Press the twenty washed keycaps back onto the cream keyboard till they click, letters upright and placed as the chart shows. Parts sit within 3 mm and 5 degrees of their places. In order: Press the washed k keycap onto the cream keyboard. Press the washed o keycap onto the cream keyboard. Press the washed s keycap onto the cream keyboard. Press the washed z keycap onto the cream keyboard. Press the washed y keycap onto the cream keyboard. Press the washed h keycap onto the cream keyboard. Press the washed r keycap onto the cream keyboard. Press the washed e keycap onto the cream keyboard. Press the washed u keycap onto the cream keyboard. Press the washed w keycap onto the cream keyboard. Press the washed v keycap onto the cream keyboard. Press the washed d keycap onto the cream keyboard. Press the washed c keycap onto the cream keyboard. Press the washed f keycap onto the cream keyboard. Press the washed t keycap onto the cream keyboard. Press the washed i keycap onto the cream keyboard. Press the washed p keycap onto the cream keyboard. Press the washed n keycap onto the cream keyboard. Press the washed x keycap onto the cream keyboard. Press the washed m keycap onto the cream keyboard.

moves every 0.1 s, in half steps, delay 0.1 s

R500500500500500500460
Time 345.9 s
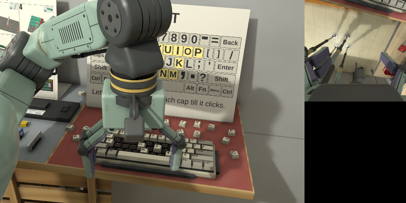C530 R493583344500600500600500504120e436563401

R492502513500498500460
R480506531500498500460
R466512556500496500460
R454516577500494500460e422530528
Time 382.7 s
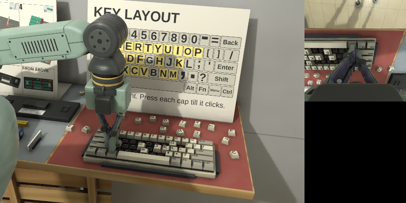C530 R479605390500600499401500516003e392568403

R541466510500532500500
R567482519500554500500
R588496524500570500500e598526529
R603502525502582499500
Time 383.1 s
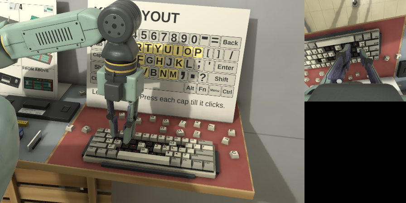C530 R489599393500600500411500546024e409569407

R611502529502590499500
R614500530502594499500
R616502529502592499500e613508487
R616502529502594499500e608496473
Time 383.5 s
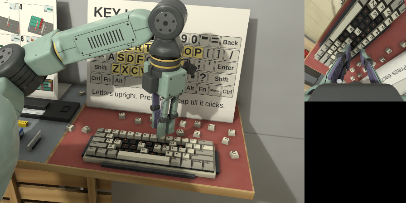C530 R513599400499600499458500591024e434573407

R611500529500590497500
R600500527500582497500
R589504525502572496500
R569508518503554498500
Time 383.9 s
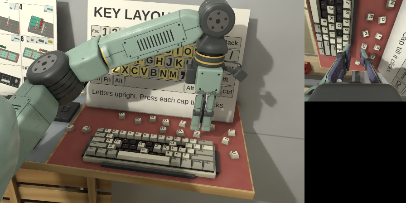C530 R536599405499600499520502598024e456574399

R547512511503538498500
R523510508502520499500
hold
hold
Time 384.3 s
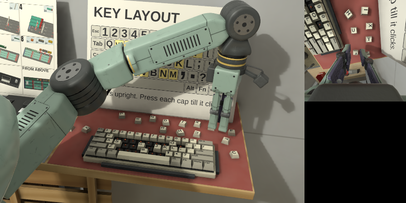C530 R544601408499600499543501590024e462575396

hold
R513506494500502497500
R524516488
R524524488500504500500
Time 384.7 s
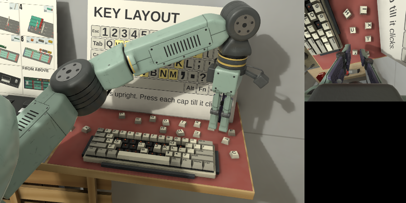C530 R546602407500600500544500590024e464576395

R519528492
R511528495
R503528498
R498520501
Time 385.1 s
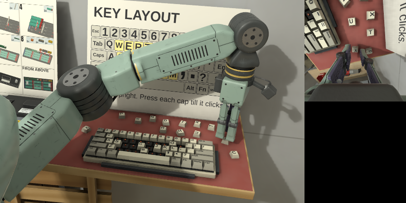C530 R549608405500600500545500589024e465579396

R498512501
R500506500
hold
hold
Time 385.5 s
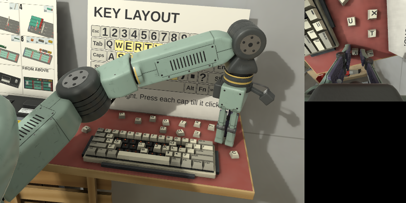C530 R549610405500600500545500589024e464580397

R500500500500502500476
hold
R500500500500500500500
hold
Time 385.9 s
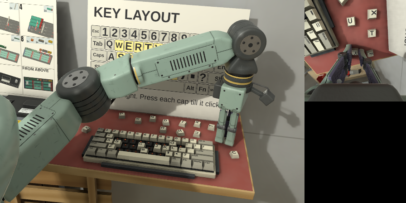C530 R549610405500600500545500589015e464580397

hold
hold
hold
hold
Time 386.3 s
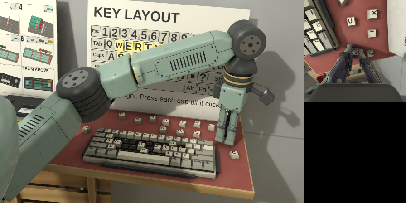C530 R549610405500600500545500589014e464580397

R500472500
R499448498500498500500
R487442495500484500500
R469458495500466500500
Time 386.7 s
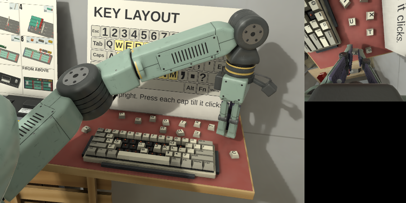C530 R548602405500600500541500591014e465575394

R449478494500444500500
R436494489500430500500
R422498486500416500500
R416500486498408501500
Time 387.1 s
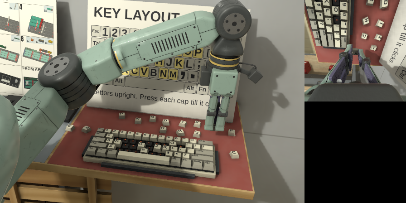C530 R537599403501600501501499600014e456573399

R415500484498404501500
R412500483498402501500
R415500484496406501500
R415500484496408501500e414480507
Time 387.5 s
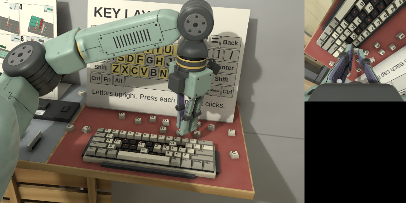C530 R517599399501600501429500571014e431568405

R424500485498416501500e421480499
R435500487498428501500
R451508490498444501500
R467514494498462501500e469506505
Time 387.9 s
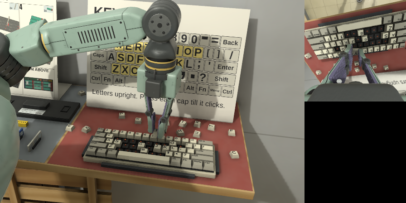C530 R503599397501600500404500529014e418565405

R483518497498480501500e488522514
R496518501e500526514
R500512500e503516508
R500504500e502506503
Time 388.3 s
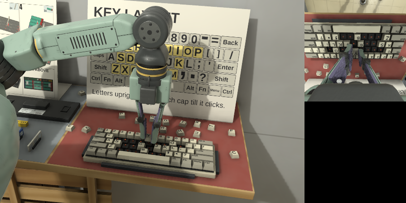C530 R500603396500600500401500516014e414568407

hold
hold
R500504500
R500506500
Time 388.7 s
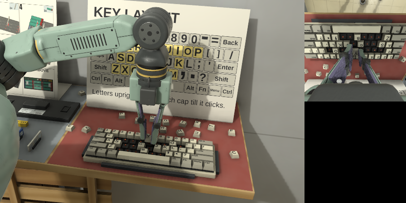C530 R500603396500600500401500516014e414569407

R500508500
R500508500
hold
R500502500500500500510
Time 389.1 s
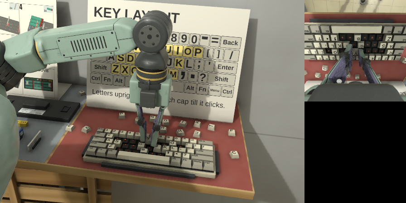C530 R500605396500600500401500516014e414569408

R500502500500500500506
hold
hold
R500500500
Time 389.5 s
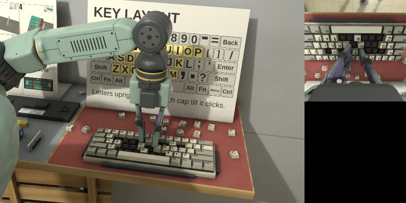C530 R500605396500600500401500516020e414569408

R500496500
R500494500
hold
R500498500
hold
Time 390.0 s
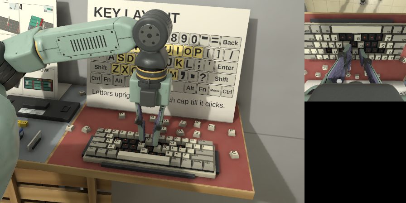C530 R500604396500600500401500516020e414569407

hold
R500500500500500500480
hold
hold
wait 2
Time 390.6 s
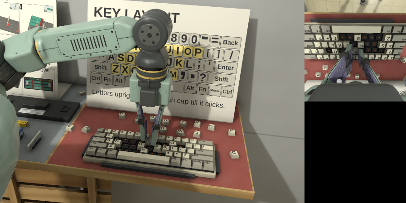C530 R500604396500600500401500516005e414569407

hold
hold
R500506500
R500514500
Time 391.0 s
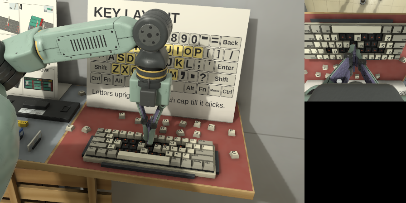C530 R500604396500600500401500516000e414569407

R500516500
R500514500
hold
hold
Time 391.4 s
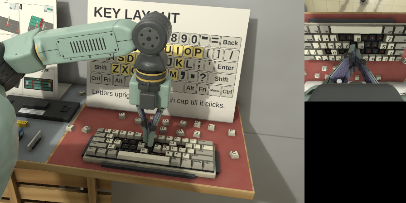C530 R500606396501600500401500516000e414569408

R500494500498500501518
R503476500
R517464507500492500500
R532466514500482500500
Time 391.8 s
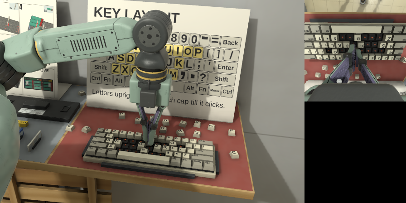C530 R501602396500600500401500516006e416567406

R553482526500472500500
R566496534500466500500
R569500535500464500500
R565500533502466499500
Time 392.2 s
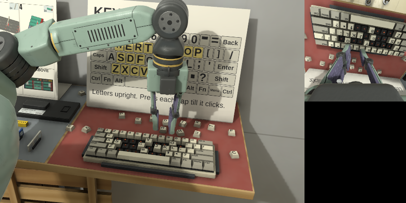C530 R512599402500600499400500494024e428564404

R552508525502474499500
R537514518502480499500
R517510510
R505504504502496499500
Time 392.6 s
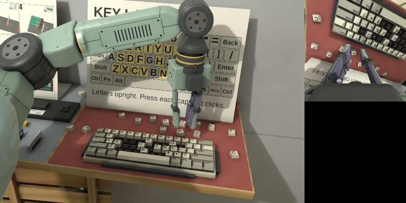C530 R522601407500600499403499476024e436564402

R500500500
hold
R500502503
R496508512
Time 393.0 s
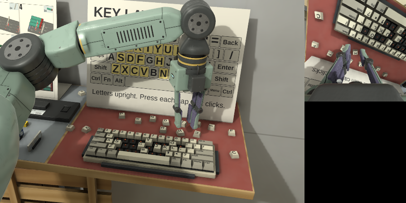C530 R522601407500600500403500476024e436564402

R495514523
R496522525
R497528520500498500500
R497530510e494520512
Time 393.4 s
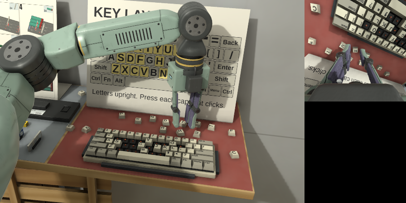C530 R522605412500600500403500475024e434567404

R498528504
R498520501
R500514500
hold
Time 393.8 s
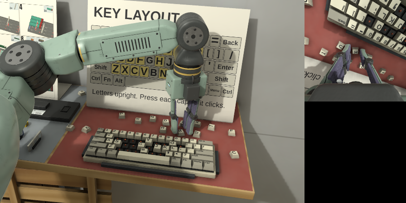C530 R521610413500600500403500475024e433569406

hold
R500500500500500500476
hold
hold
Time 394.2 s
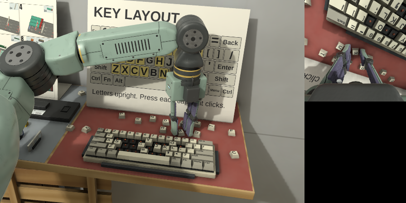C530 R521610413500600500403500475023e433570406

hold
hold
hold
hold
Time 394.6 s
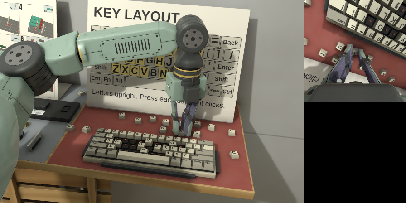C530 R521610413500600500403500475014e433570406

hold
R500472500
R498446497500502500500
R486442483500510500500
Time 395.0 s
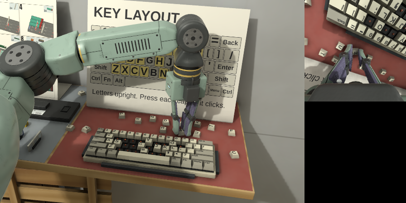C530 R521606413500600500403500475014e434567404

R469460470500518500500
R451478451500528500500
R439492438500534500500
R436500433498538501500
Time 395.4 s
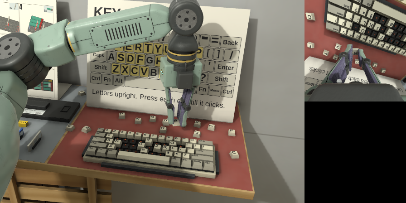C530 R514599405501600501400501491014e425564404

R439502438497536502500
R454510452497528502500
R466516465498520501500
R483520483
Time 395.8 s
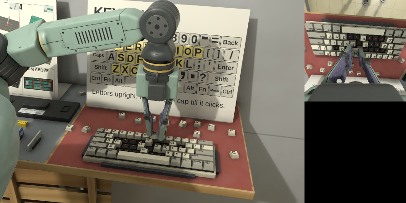C530 R503600393501600501401501512014e417565405

R497518495
R502512499
hold
hold
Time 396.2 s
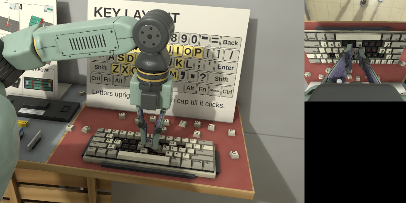C530 R501603391500600500401500516014e415566406

hold
R498504501500502500500
R498506501
R498506501e502508503
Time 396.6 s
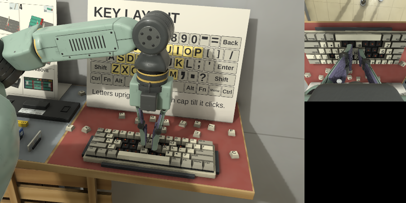C530 R501604391500600500401500517014e414567406

R500506500e503508505
hold
R500502500500500500510
R500502500500500500506
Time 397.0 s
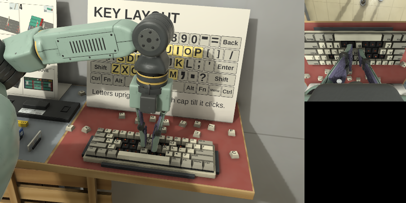C530 R501605391500600500401500517015e415568407

hold
hold
hold
R500496500
R500494500
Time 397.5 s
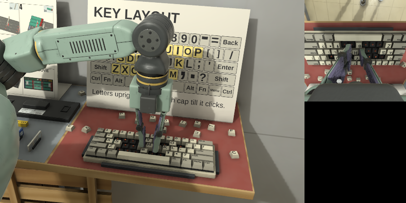C530 R501605391500600500401500517020e415568407

R500494500
hold
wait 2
R500500500500500500480
hold
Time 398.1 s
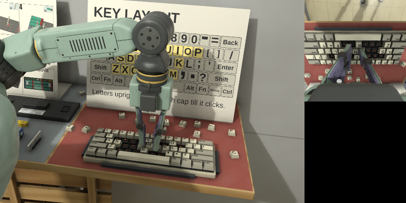C530 R501604391500600500401500517020e415567407

hold
hold
hold
hold
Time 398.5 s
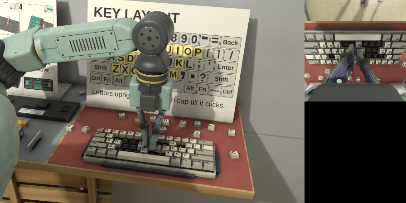C530 R500604391500600500401500517000e415567407

R500504500
R500510500
R500516500
R500516500
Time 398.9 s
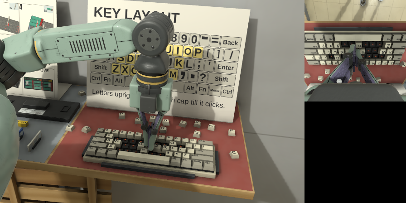C530 R501605391500600500401500517000e415568407

R501514502
R501514502
hold
hold
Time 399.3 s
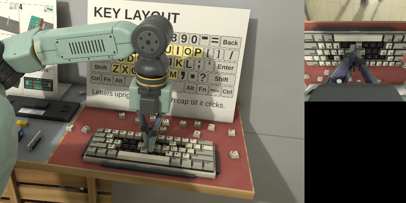C530 R500606391501600500401501517000e414568407

R501494502501500502518
R501476504
R509464520
R519466541
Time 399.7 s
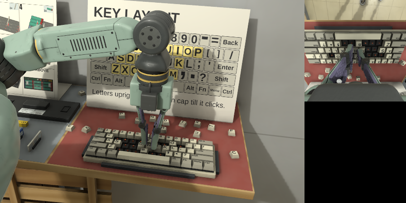C530 R501602392500600501401500517015e415567406

R529482562
R535498573500498500500
R529508562
R521514547
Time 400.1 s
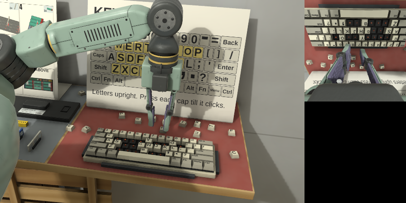C530 R507599405500600500401500516024e421566406

R511510526
hold
hold
hold
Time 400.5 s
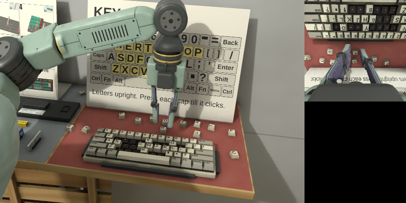C530 R509601410500600500401500516024e423568407

R502508513
R505516524
R504524527
R502528520
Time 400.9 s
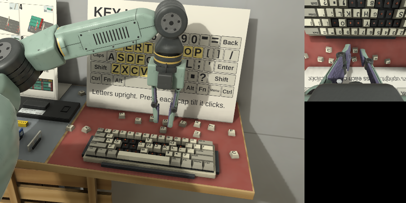C530 R510604414500600500401500516024e424569407

R502530510e500522510
R502528503
R500522500
R498514501
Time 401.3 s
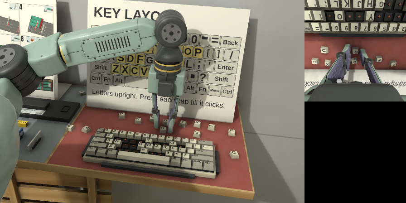C530 R510610415500600500401500516024e423573409

hold
hold
R500500500500500500476
hold
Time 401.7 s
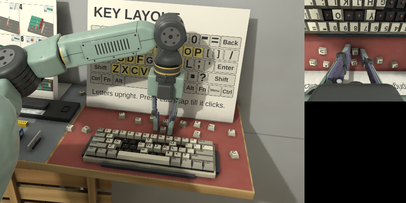C530 R510610415500600501401500516024e423573409

hold
hold
hold
hold
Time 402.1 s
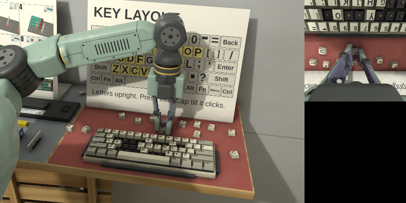C530 R510610415500600501401500516014e423573409

hold
hold
R500472500
R498448497
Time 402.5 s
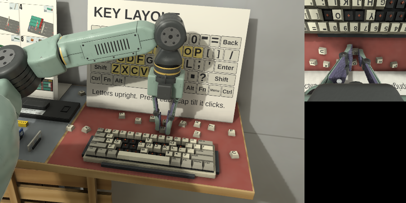C530 R510608416500600500401500516014e423573409

R487444485
R473458475
R455474461
R443492447
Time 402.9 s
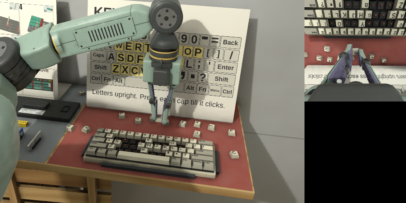C530 R504599410500600501401500516014e419567407

R442500445
R444502449
R455508461
R469516473
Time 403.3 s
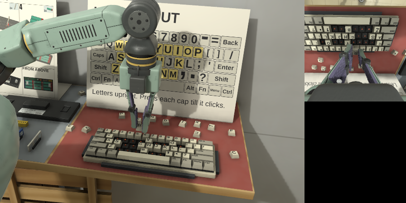C530 R493600400500600501401500516014e407567406

R485520486
R497520495497502500500
hold
R500504500
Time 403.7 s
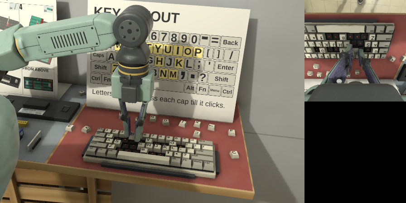C530 R491603398500600500401500517014e405568406

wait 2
R500504500
R500506500e502508503
R500506500e503508505
R500506500
